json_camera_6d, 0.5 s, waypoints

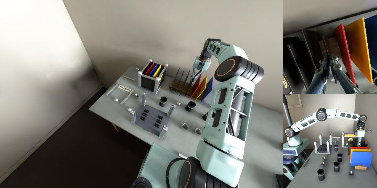R 430 -124 789, 2 62 78, 88 35 -30, 4. Base. Head 28 52. Camera 697, 0 -62 -79
{"arm": {"position": [0.430, -0.124, 0.789], "rotation": [0.465, -0.700, 0.542, 0.885, 0.354, -0.302], "gripper": 0.004}, "base": [0.000, 0.000, 0.000], "head": [0.488, 0.908]}

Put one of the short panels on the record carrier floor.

{"arm": {"position": [0.419, -0.189, 0.682], "rotation": [0.466, -0.700, 0.542, 0.885, 0.356, -0.301], "gripper": 0.000}, "base": [0.000, 0.000, 0.000], "head": [0.487, 0.908]}
